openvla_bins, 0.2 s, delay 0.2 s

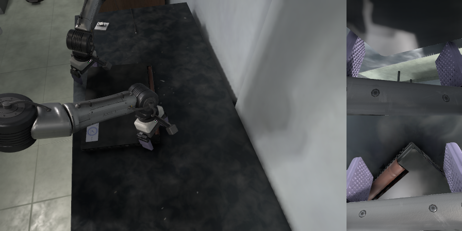R -61 64 841, 18 66 73, -49 70 -51, 94. L -362 -181 1014, -17 48 86, -48 72 -50, 94. Base. Camera 755, 0 -58 -82

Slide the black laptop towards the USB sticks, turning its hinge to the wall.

130 131 126 128 132 131 255 126 123 132 129 130 132 255 128 128 128
